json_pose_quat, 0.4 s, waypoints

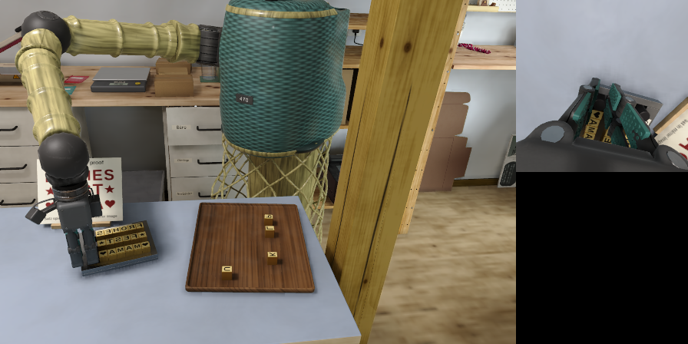R 830 -24 883, 0 0 -100, -62 -79 0, 19. Base. Camera 1269 607 1460, -79 -40 -47, -48 88 4
{"arm": {"position": [0.830, -0.024, 0.883], "rotation": [0.001, -0.945, 0.327, 0.003], "gripper": 0.019}, "base": [0.000, 0.000, 0.000]}

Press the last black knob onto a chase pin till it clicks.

{"arm": {"position": [0.830, -0.024, 0.874], "rotation": [0.000, -0.945, 0.327, -0.001], "gripper": 0.000}}
